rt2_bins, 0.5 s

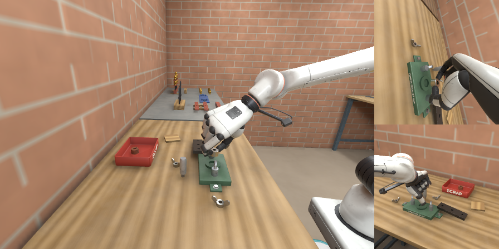R 592 -12 916, 36 -26 -90, 67 74 5, 12, tips 25 43 154, 26 87 156, 9 64 89, -14 61 79, -31 59 73. Base. Camera 592 552 1223, 15 -93 -35, -99 -16 2

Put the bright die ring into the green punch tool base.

0 126 130 114 128 128 128 255 128 128 128 128 128 128 128 128 128 128 128 128 128 128 128 128 128 128
